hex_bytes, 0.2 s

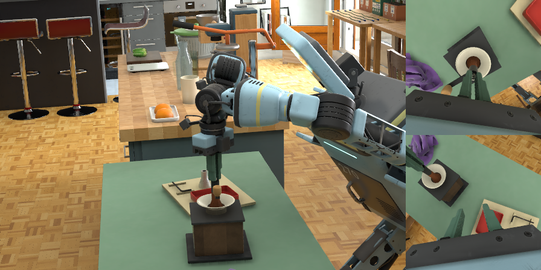R -6 592 1896, -30 87 -39, -80 -1 60, 40. L 4 632 1676, 0 100 0, 69 0 72, 8. Base. Camera 1626, -1 30 96, 100 4 0

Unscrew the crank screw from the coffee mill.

800800800800800800A218008077FE7FA7FD70CD50800800800
